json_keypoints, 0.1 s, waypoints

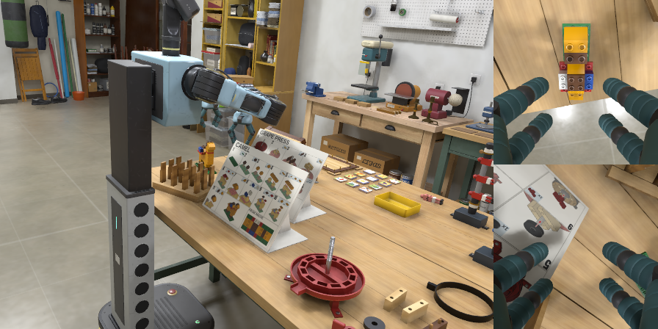R 424 40 1001, 0 0 -100, -70 71 0, 45, tips 19 -31 131, 19 31 131, -19 30 130, -19 -30 131. L 403 281 1022, 1 2 -100, -98 21 -1, 45, tips 19 31 131, 19 -31 131, -19 -30 131, -19 30 131. Base. Camera -639 -1374 1501, 58 74 -33, 80 -59 7
{"right": {"points": [424.5, 39.6, 1121.2, 447.3, 16.9, 1001.1, 401.5, 63.4, 1001.3], "thumb": [18.7, -30.9, 130.8], "index": [18.6, 30.6, 130.9], "middle": [-18.6, 29.9, 130.4], "ring": [-18.6, -29.8, 130.7]}, "left": {"points": [401.2, 278.2, 1141.9, 370.9, 287.8, 1021.7, 434.7, 273.9, 1022.3], "thumb": [18.7, 30.7, 131.1], "index": [18.6, -30.7, 131.3], "middle": [-18.6, -29.7, 131.0], "ring": [-18.6, 29.9, 130.8]}, "base": [0.0, 0.0, 0.000]}

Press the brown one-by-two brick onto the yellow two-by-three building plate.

{"right": {"points": [423.4, 38.6, 1121.3, 447.1, 16.6, 1001.2, 401.0, 63.3, 1001.5], "thumb": [18.7, -30.8, 130.9], "index": [18.6, 30.2, 130.9], "middle": [-18.6, 30.1, 130.3], "ring": [-18.6, -30.1, 130.8]}, "left": {"points": [403.1, 280.9, 1169.8, 371.2, 288.0, 1049.7, 435.1, 274.0, 1049.8], "thumb": [18.7, 31.1, 130.9], "index": [18.6, -30.5, 131.5], "middle": [-18.6, -30.5, 131.3], "ring": [-18.6, 30.2, 130.6]}, "base": [-0.3, -0.2, 0.000]}
